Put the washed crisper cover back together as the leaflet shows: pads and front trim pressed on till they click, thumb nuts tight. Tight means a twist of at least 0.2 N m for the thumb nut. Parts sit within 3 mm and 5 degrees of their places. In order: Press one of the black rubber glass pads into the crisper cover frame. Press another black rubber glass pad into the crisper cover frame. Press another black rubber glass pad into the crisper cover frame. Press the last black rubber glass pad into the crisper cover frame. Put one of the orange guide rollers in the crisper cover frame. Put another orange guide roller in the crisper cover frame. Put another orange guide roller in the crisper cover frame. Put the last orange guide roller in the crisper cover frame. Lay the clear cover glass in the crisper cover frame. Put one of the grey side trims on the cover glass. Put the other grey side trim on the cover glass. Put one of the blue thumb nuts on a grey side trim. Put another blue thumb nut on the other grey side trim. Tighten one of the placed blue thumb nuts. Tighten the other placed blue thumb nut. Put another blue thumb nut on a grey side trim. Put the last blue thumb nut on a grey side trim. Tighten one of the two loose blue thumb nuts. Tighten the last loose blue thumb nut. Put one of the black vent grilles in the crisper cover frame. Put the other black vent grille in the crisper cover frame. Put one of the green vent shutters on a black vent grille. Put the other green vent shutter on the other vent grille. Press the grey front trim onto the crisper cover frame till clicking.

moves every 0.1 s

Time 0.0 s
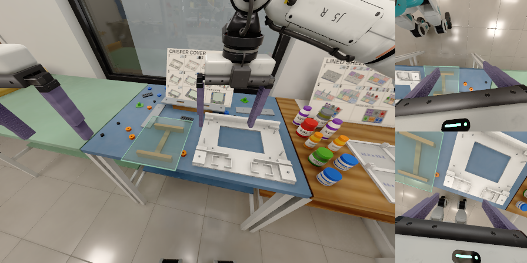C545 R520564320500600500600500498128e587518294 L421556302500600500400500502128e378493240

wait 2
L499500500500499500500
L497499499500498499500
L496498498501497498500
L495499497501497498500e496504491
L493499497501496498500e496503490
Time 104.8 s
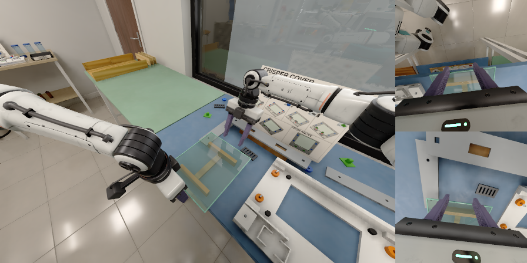C545 R540615349488598487570499429070e589541295 L483615293512599512429500571070e404526294

R500516500 L501516500
R499510498 L502510502
R496505497 L504505504
R495501496 L505501504
R495500495 L505500504
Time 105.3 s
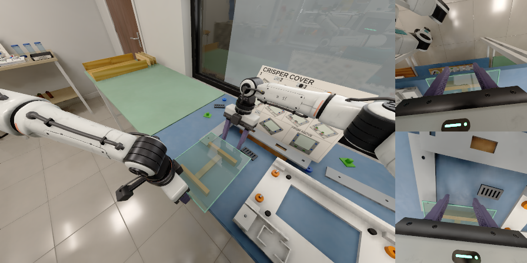C545 R538620348488599488570499429070e589544295 L485620295512599512429500571070e406529295

R496500495 L505500505e504497502
R493500493 L506500507e505497502
R491500491e501498500 L508500509
R489500490e500496500 L510500511
R488501490
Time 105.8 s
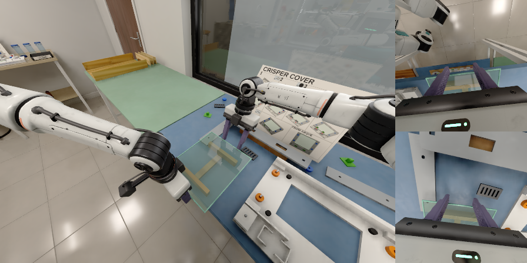C545 R539619347491599490570499428070e590542295 L485619295510599509430500572070e408528296

R487501490497500503500
hold
R487501490
R487500490 L509498511
R487494490 L509492511
R487486490 L509485511
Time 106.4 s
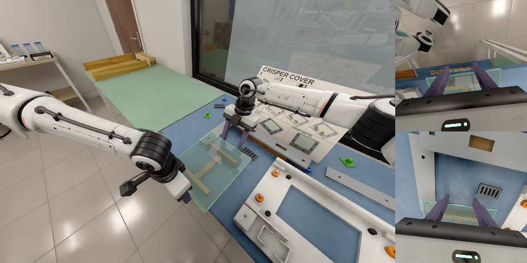C545 R539618347491599490570499428070e590541295 L485619294509599508430501572070e408527296

R489479489497501503500 L509476512504500497500
R491477487497502504500 L509473513504502497500
R496482483497506504500 L509478515504505496500
R500488479497510504500 L508484517504508496500
R501494477497511504500 L509489518504510495500
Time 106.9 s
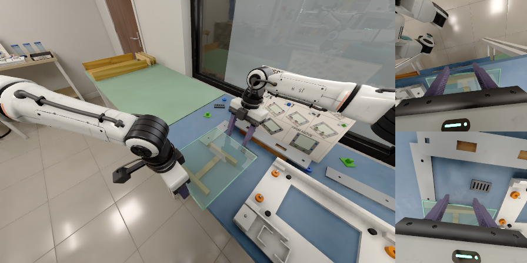C545 R543609344490599492563500422070e597537292 L484611296509599507437500578070e406523294

R501496476497512504500 L510492518504511495500
R500497476497512504500 L510494518503511495500
R499497476498512505500 L511494517503511495500
R499497477498512505500 L513494517503511495500
R498497477498511505500 L514493517503511495500
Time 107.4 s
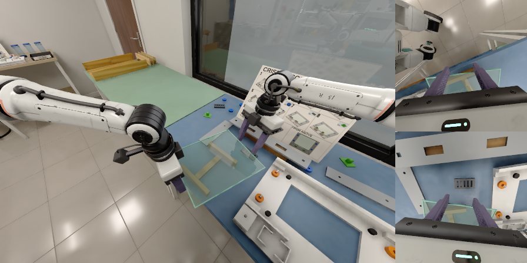C545 R551609335489599494544499410070e609536284 L484610301511599505456501590070e404524293

R497497478498511505500 L515493516503511494500
R496497478499512505500 L516494516503511494500e503499501
R496496478499512505500 L517494515502511494500
R495496478499512505500 L518493515502511494500
R494496478499512505500 L519494514502511494500
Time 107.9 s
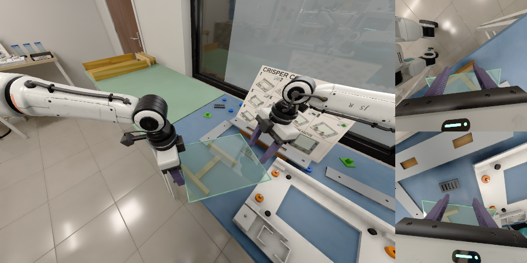C545 R558608325488599497523499403070e619536274 L485609307512599502477501597070e405524294

R494496479500512506500 L520494513502511494500
R493497480500512506500 L521493513502511494500
R492496481500511505500 L521494512501511494500
R490496483500510505500 L521495509500509494500
R488496488500508506500 L520495507501507494500
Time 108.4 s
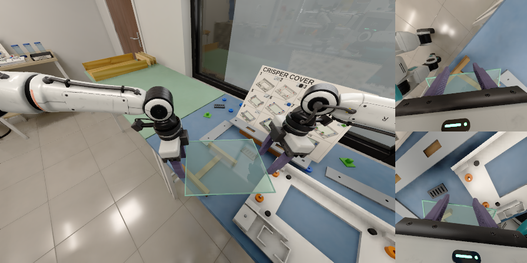C545 R562608315488599499502499400070e626536265 L487609313512599499498501600070e408526296

R487497494
hold
R484497499
hold
B500500499
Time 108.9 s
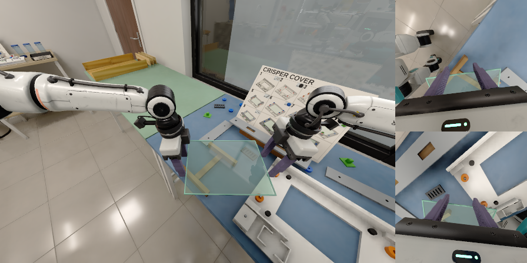C545 R563608313487599500499499400070e627536263 L488609314512599499502501600070e409526296

B500500494
B501500484
B502500472
R486497500 L518495500 B503500462
B503500452
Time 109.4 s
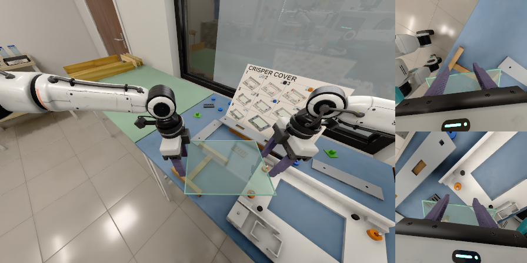C545 R563608313487599500499499400070e626536265 L488609314512599499502501600070e407526294

R485497499 B504500443
L517494499 B504500436
R485497499501501505500 B504499430
B505499426
B505500424
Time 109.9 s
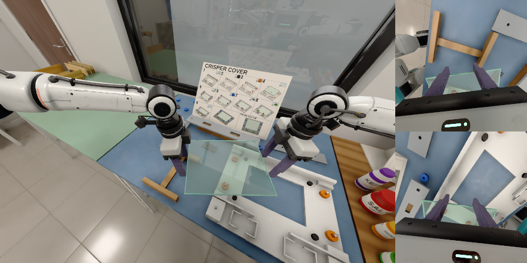C545 R563608313488599500498500400070e626536266 L488608314512599499502501600070e406526293

L516495500500499494500 B505500423
L516495499 B505500424
B504500427
B504499432
B504499438
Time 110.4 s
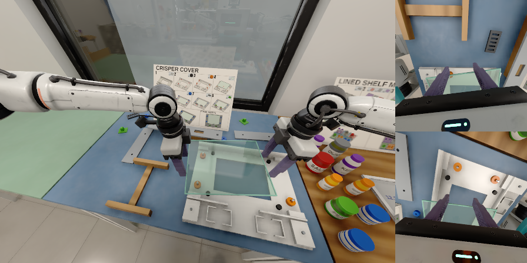C545 R563608313488599500498500400070e626536266 L488608315511599499502501600070e407526294

B504500446
B503500454
L515495499 B502500464
R483497501 B501500475
B501500486
